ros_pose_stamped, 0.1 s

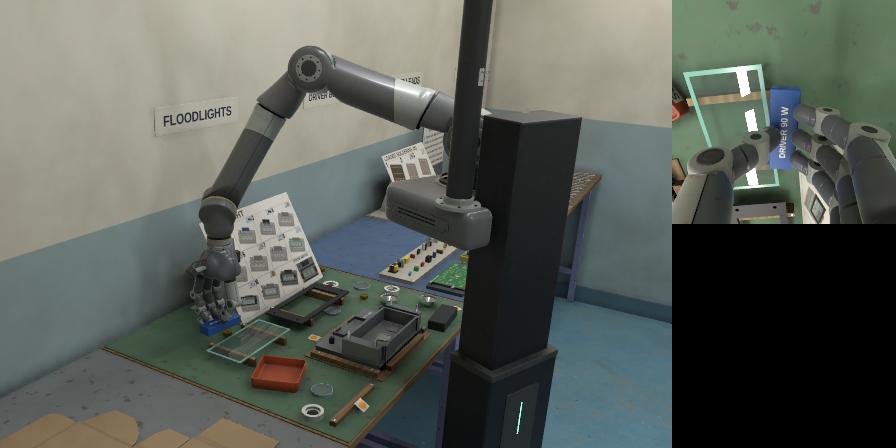R 460 423 92, 0 0 -100, 97 25 0, 11, tips 0 -15 176, 30 19 178, 0 18 178, -30 18 178. Base. Camera -931 1114 830, 76 -57 -31, -59 -81 4
pose: {position: {x: 0.4597, y: 0.4230, z: 0.0916}, orientation: {x: 0.610, y: 0.792, z: 0.002, w: 0.000}}
gripper: {position: 0.0106}
thumb: {thumb_x: 0.0000, thumb_y: -0.0154, thumb_z: 0.1760}
index: {index_x: 0.0303, index_y: 0.0185, index_z: 0.1779}
middle: {middle_x: 0.0000, middle_y: 0.0184, middle_z: 0.1782}
ring: {ring_x: -0.0303, ring_y: 0.0184, ring_z: 0.1783}
base: {forward: 0.0000, left: 0.0000, turn_left: 0.000}

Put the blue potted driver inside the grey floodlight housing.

pose: {position: {x: 0.4388, y: 0.3871, z: 0.0974}, orientation: {x: 0.739, y: 0.674, z: -0.002, w: -0.001}}
gripper: {position: 0.0000}
thumb: {thumb_x: 0.0000, thumb_y: -0.0025, thumb_z: 0.1704}
index: {index_x: 0.0303, index_y: 0.0126, index_z: 0.1758}
middle: {middle_x: 0.0000, middle_y: 0.0119, middle_z: 0.1762}
ring: {ring_x: -0.0303, ring_y: 0.0119, ring_z: 0.1762}
